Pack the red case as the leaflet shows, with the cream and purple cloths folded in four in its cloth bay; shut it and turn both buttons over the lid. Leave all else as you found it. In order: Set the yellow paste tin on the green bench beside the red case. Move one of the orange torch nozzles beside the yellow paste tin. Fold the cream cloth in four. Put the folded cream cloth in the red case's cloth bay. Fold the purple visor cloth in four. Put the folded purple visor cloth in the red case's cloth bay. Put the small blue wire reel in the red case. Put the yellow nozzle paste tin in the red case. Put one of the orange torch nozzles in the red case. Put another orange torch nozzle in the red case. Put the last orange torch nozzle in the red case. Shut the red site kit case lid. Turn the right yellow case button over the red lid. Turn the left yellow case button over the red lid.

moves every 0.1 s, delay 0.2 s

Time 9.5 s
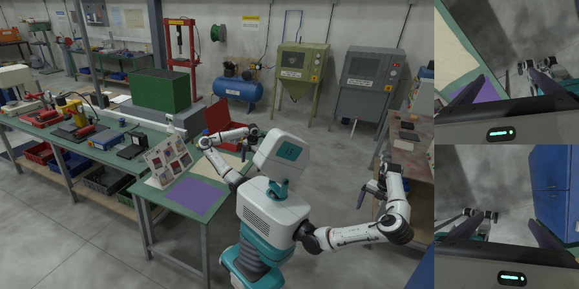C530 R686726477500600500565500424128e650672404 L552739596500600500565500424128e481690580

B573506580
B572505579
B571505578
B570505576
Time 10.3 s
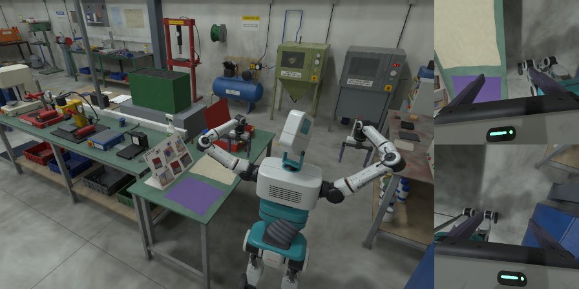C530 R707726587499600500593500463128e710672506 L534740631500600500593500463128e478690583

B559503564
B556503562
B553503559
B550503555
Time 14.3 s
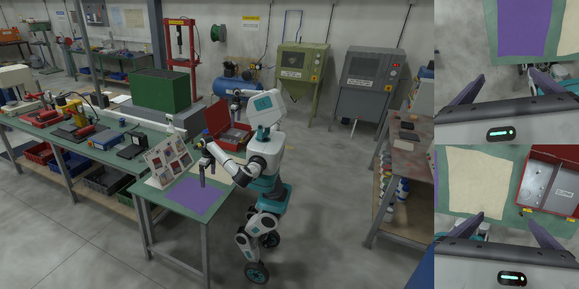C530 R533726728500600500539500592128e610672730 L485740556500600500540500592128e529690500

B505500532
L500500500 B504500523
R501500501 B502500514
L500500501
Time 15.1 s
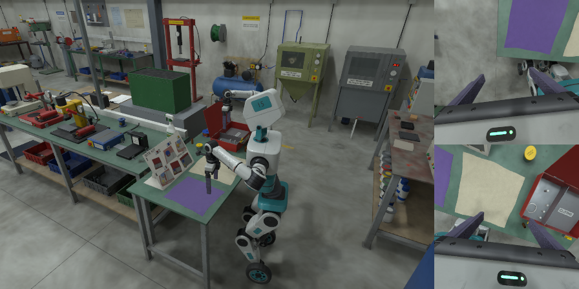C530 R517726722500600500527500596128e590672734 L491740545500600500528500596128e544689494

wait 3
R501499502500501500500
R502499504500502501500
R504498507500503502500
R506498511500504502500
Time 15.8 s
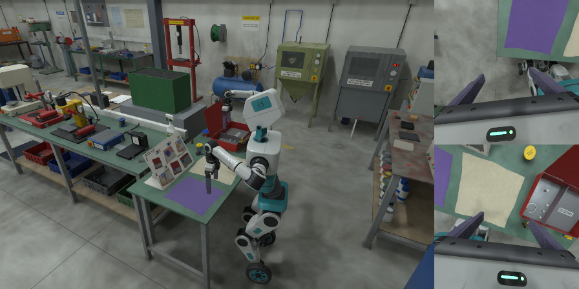C530 R517726722500600500528500596128e590672734 L491740545500600500528500596128e544689494

R508497514500505502500e513502502
R509497515500507503500e516503501
R511497517499508504500e519506503
R513497519499508504500e520509505
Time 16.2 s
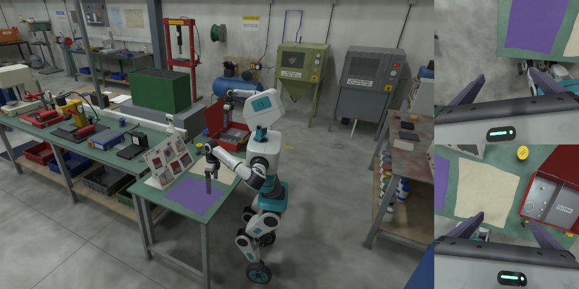C530 R520725727496600500535502594128e595674735 L491740545500600500528500596128e544689494

R514498520499509504500e521510506
R515501520498509504500e521512506
R516503520498510504500e522515506
R516504520497510504500e522518507
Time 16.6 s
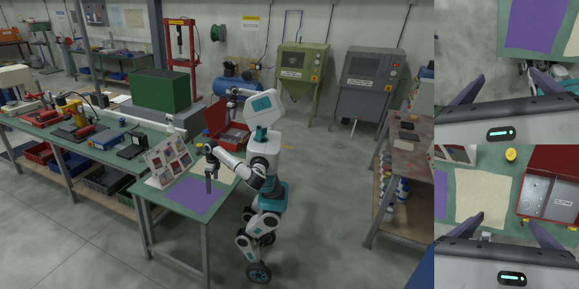C530 R526724735489599498546506588128e604677737 L491740545500600500528500596128e544689494

R515506518496510504500e521521507
R514510517496510504500e519523508
R513513514495509504500e518526508
R511515512494508503500
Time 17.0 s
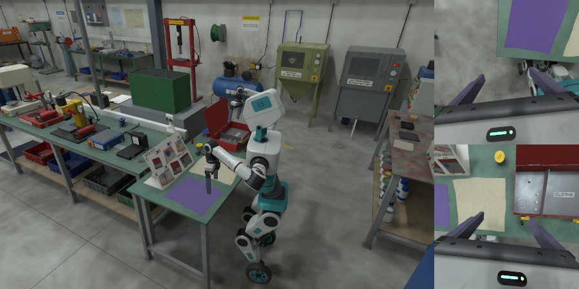C530 R533727744482598495559515580128e614686740 L491740545500600500528500596128e544690494

R509517509494507502500
R505519506494506502500
R502520502494505502500e503530509
R498520499494504501500e498531510
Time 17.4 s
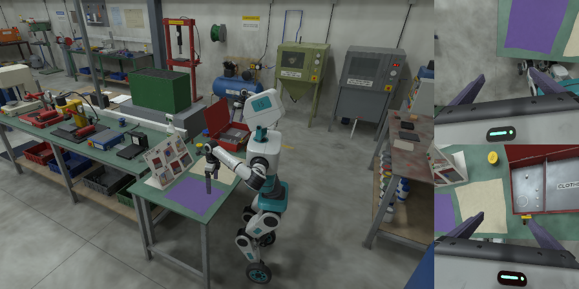C530 R537733748476596488566525570128e620698744 L491740545500600500528500596128e544690494

R494520496495503500500e493529510
R491519492495501499500e488527510
R488517489496500499500e486524509
R485515487498499500500e482523510
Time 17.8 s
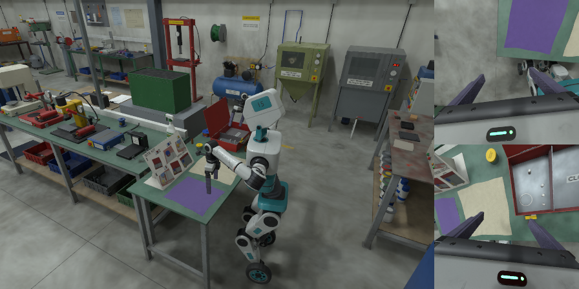C530 R535742747473594481569533564128e620711748 L491740545500600500528500596128e544689494

R483512485499498500500e478519509
R481508484500497499500
R481506484501496499500
R481503484503496499500e474505505 Le500500500
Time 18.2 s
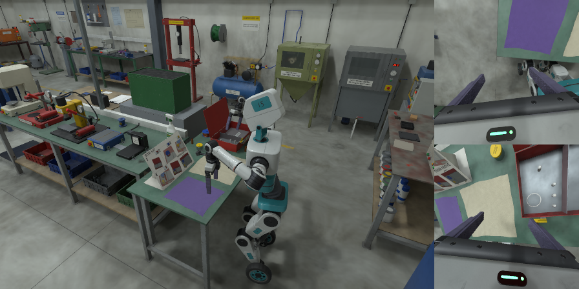C530 R528748742474594478568534565128e613721752 L491740545500600500528500596128e544689494

R481500484505497499500e475500503
R480496483506496500500e473495503 Le500500500
R482496485507496500500e475494501
R485494488508497500500e477492500
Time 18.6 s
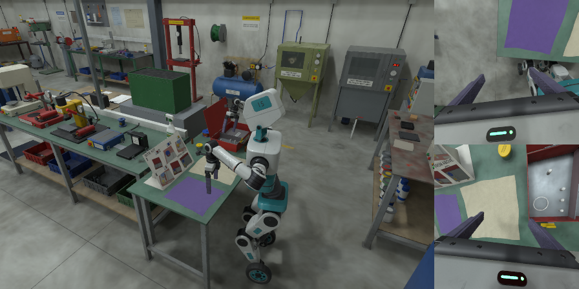C530 R520749734477596482565529570128e601724754 L491740545500600500528500596128e544689494

R487493489508498500500e479488499
R488492491508498500500e481485498
R489491492509499500500e484485498
R490490494509499501500e485485497
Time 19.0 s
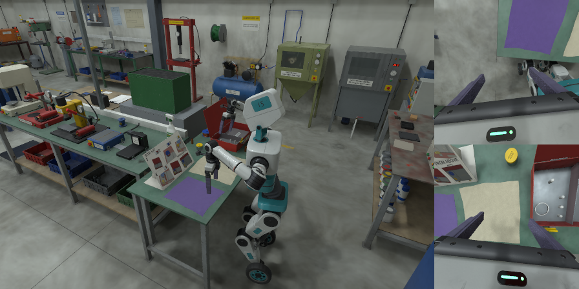C530 R514746729478597492562520576128e590720755 L491740545500600500528500596128e544689494

R492490496508499501500e488486497
R494491497508500501500e489485496
R495491498508500501500e492485496
R495492498507500501500e492487496
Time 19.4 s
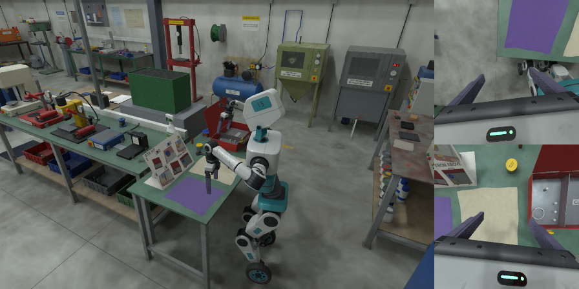C530 R510742727478597505561510578128e584713754 L491740545500600500528500596128e544689494

R496492499506501501500e494489497
R497494500504501501500e496491497
R498495500503500500500e498493498
R499497500503500500500
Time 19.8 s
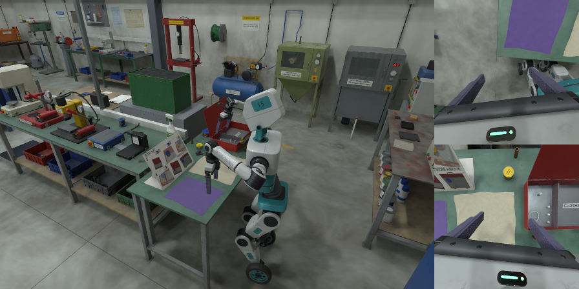C530 R508738727477596515562502578128e580708752 L491740545500600500528500596128e544689494

R500498500
R500499500
hold
hold
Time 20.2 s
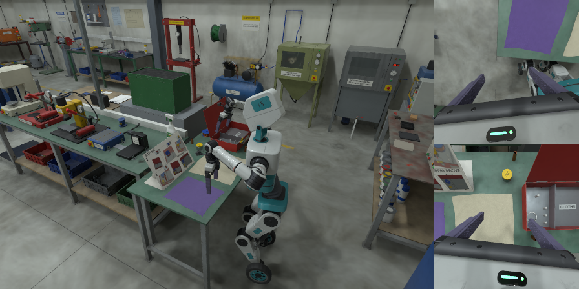C530 R507737727477596518562500578128e579705751 L491740545500600500528500596128e544689494

R494505503500500501460
R487511507500500502460
R481524511500501503460
R476535513500501504500
R472541515500502504460
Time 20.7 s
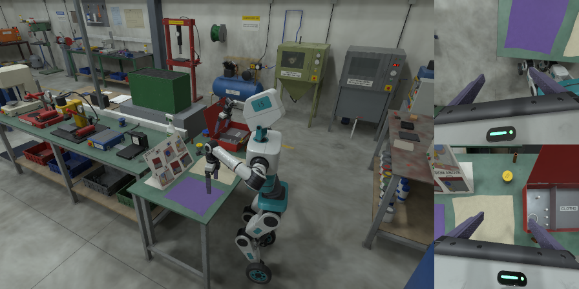C530 R505739728476595518562501578128e579707752 L491740545500600500528500596128e544689494

R469541517500503503500
R466539519500505501500e485506498
R464536520499508499500
R462532521498510498500
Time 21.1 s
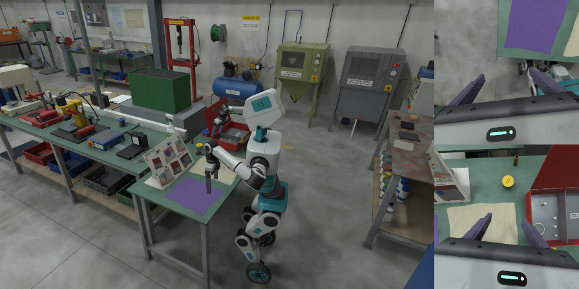C530 R493756734472594519564504576085e577712752 L491740545500600500528500596128e544689494

R460530522497511497500
R459527524497511496500
R459525526498511496500
R460522527499509498500
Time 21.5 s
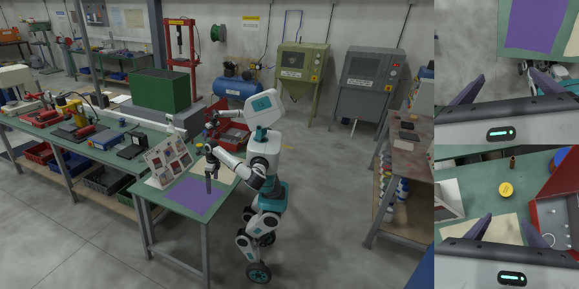C530 R477771744479596519575503566085e563714749 L491740545500600500528500596128e544689494

R464522526500506499500
R474524521501504500500
R484525514
R492515507
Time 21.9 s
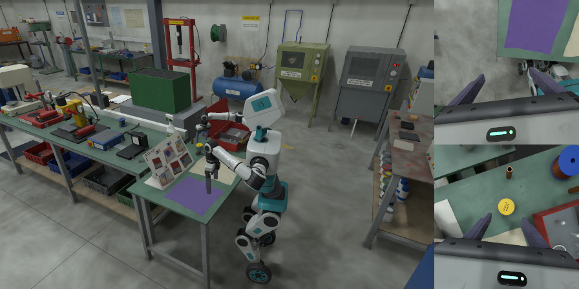C530 R460781755487597518583501556085e544718738 L491740545500600500528500596128e544689494

R497504502
hold
hold
R500512502
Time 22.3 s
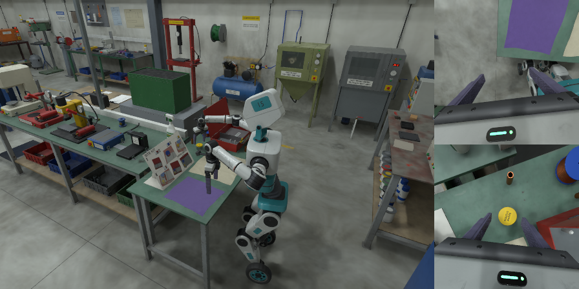C530 R456788759487597519584500555085e539721735 L491740545500600500528500596128e544689494

R499523504500501500500
R499525505
R498521505
R498519505501500500500
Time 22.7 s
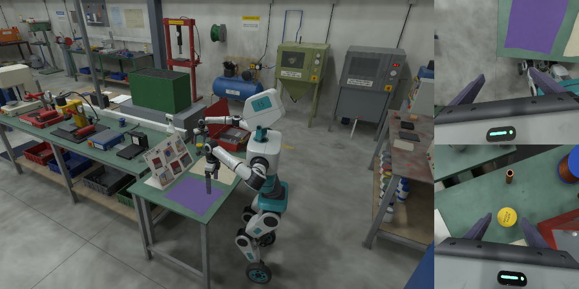C530 R456793760487597520584500554085e539724734 L491740545500600500528500596128e544689494

R497519503
R498511502
hold
R500499500
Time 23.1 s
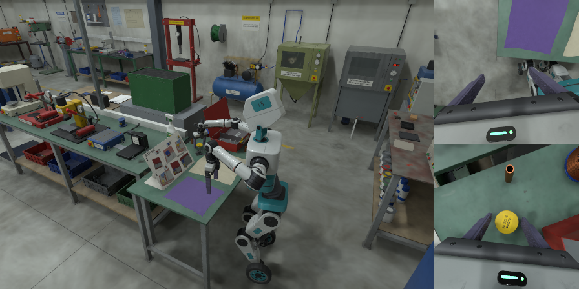C530 R455802762487597520584500554085e537728732 L491740545500600500528500596128e544689494

R500500500500500500460
R500500500500500500460
R500500500500500500460
hold
R499500500500500500460
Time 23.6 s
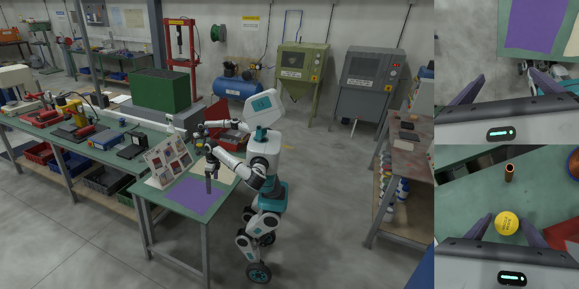C530 R455803762487597520584500554085e537729732 L491740545500600500528500596128e544689494

R499500500500500500460
R500498500500500500490
R502487499500500500490
R506474499500500500490
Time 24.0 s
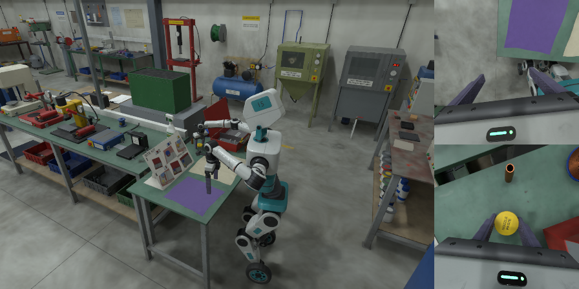C530 R455803762487597521584500554060e536729732 L491740545500600500528500596128e544689494

R519467497499502500500
R533467495498504500500
R542469494498505500500
R545470494498506500500
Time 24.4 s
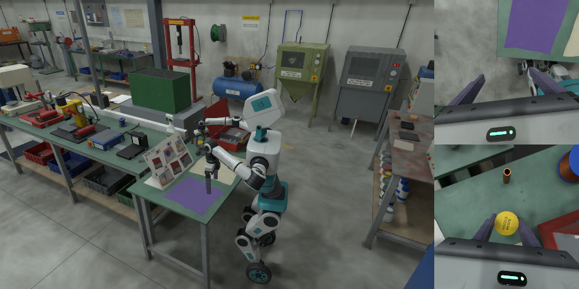C530 R458793761487597521585500553060e541724737 L491740545500600500528500596128e544689494

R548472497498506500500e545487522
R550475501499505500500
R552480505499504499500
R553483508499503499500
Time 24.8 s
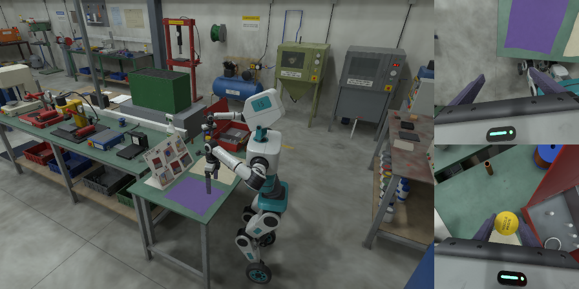C530 R477780759487597520589502546060e561718748 L491740545500600500528500596128e544689494

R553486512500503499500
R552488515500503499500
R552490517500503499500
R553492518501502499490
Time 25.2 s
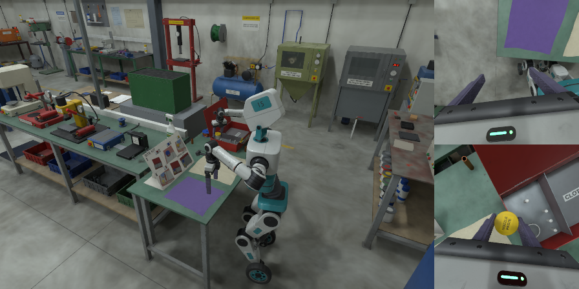C530 R500772763488597521591502542060e583718754 L491740545500600500528500596128e544689494

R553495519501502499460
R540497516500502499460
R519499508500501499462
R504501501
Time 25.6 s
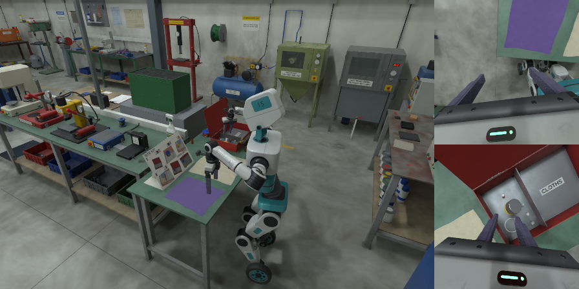C530 R523769770489597523592502538038e603722754 L491740545500600500528500596128e544689494

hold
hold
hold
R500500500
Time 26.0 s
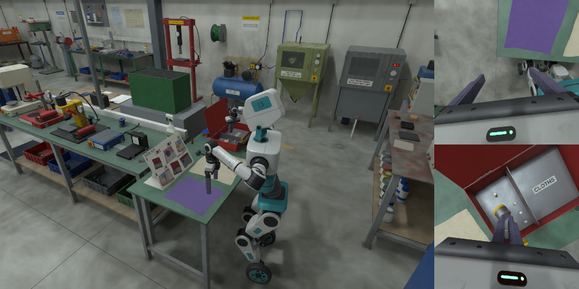C530 R528768772489597523593501538002e607724753 L491740545500600500528500596128e544689494

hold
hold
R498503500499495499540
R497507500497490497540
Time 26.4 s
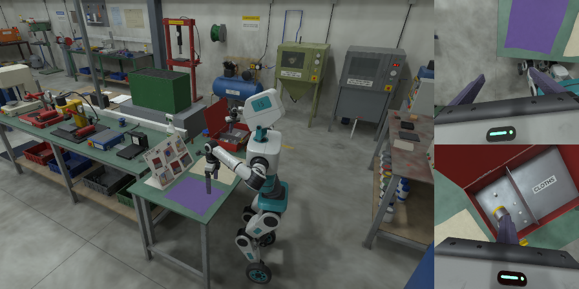C530 R528769772490597523593501538000e607724753 L491740545500600500528500596128e544689494

R496510500495487496540
R495511500495485496540
R495511500495483495540
R495511499494483495540
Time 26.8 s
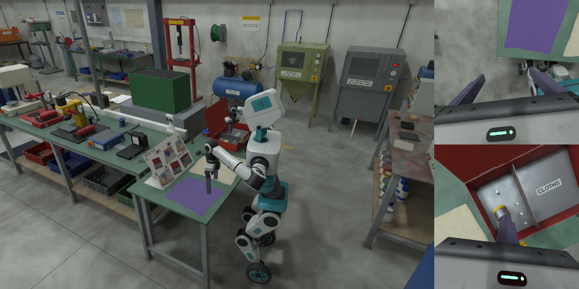C530 R527771772491598517587500549008e606723754 L491740545500600500528500596128e544689494

R495511500494484495535
R495512500495484495500
R495511500495484495500
R496511500495484495500
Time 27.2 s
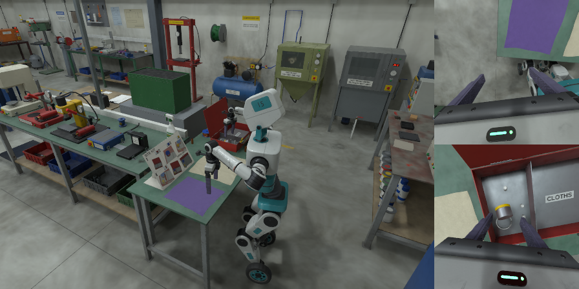C530 R524776772495600507572499569083e601723754 L491740545500600500528500596128e544689494

R496511500495484496500
R496511501495484496500
R496509501496486496500
R497506500497490497500
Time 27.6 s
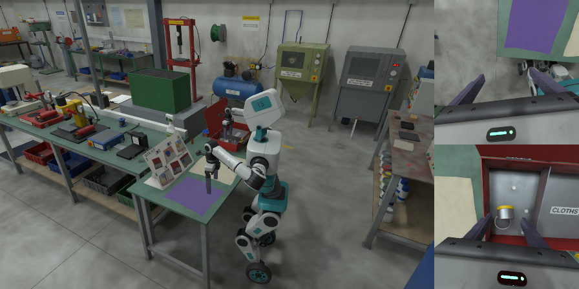C530 R522781772502600498553501585083e594722755 L491740545500600500528500596128e544689494

R499503500
R500501500500499500500
hold
R500500500500500500500
